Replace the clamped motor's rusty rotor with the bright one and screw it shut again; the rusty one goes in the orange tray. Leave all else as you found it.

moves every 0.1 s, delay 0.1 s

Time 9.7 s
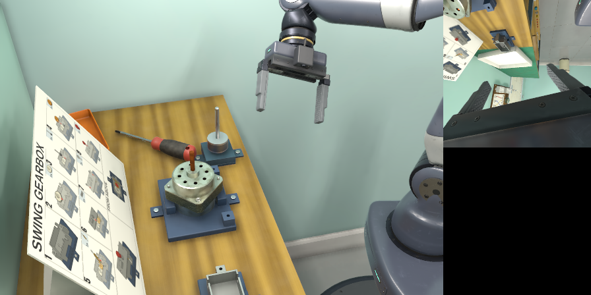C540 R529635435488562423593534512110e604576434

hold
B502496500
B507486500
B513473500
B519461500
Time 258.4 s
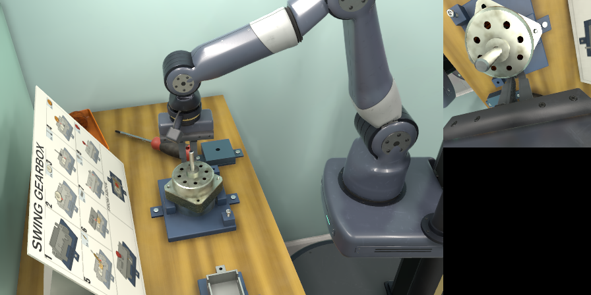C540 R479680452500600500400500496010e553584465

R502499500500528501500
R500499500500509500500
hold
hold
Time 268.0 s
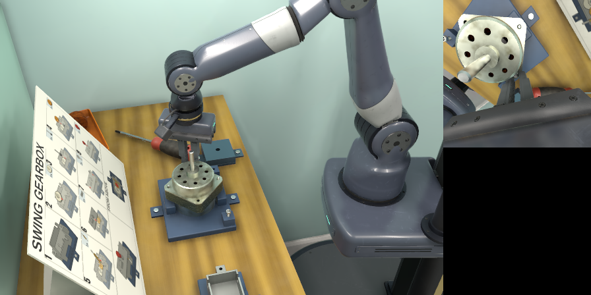C540 R479680452500600500402500520014e554583465

R498499501500456500500
R498500501499452500500
R499500500499453500500
R499499499500460500493
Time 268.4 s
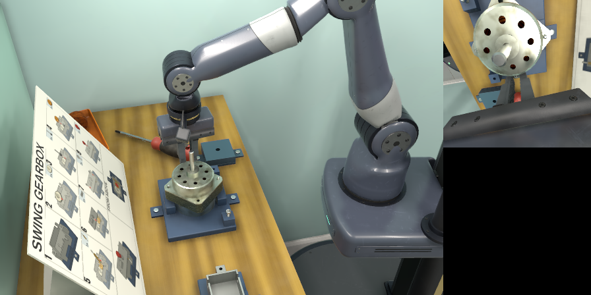C540 R478680452500600500409500459014e553584465

R500499500500492500500
R502499502500527500500
R503499502500543500500
R503499501501547500497
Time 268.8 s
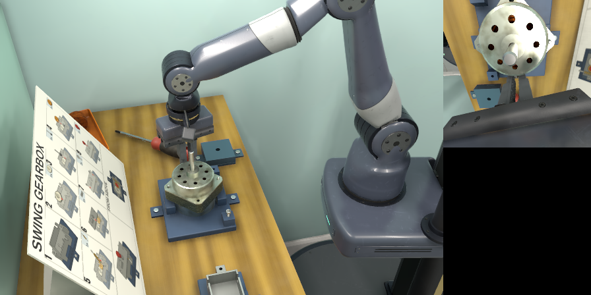C540 R478680452500600500408500462010e553584465

R503499501501547500500
R502499501500540500510
R501499501500508500504
R500500500500473500500
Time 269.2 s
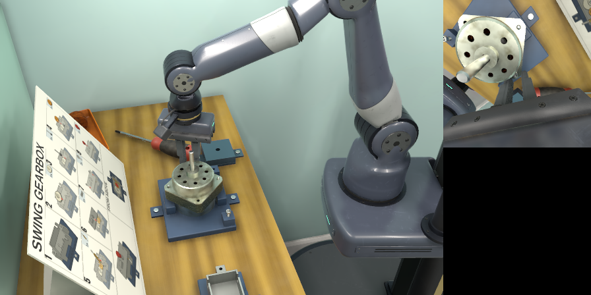C540 R479680452500600500402500520020e554584465

R499500500500457500500
R498500500499453500500
R498500500499454500500
R499499500500460500493
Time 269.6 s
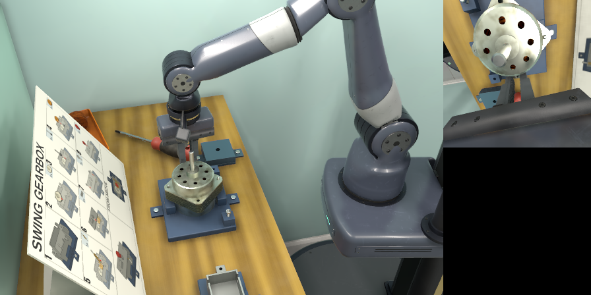C540 R478680452500600500409500458014e553584465

R501499500500493500500
R503499501500527500500
R503499501500543500500
R503499501500547500497
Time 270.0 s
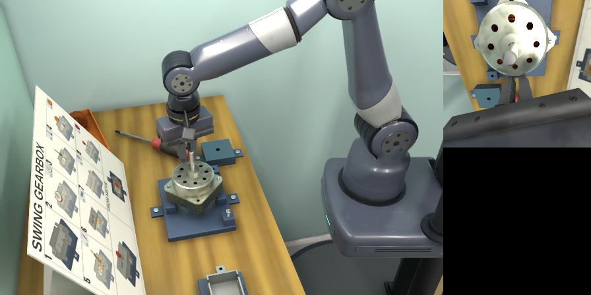C540 R478680452500600500408500462010e553584465

R503499500500547500497
R503499500501541500504
R501499500500507500500
R499499501500472500500
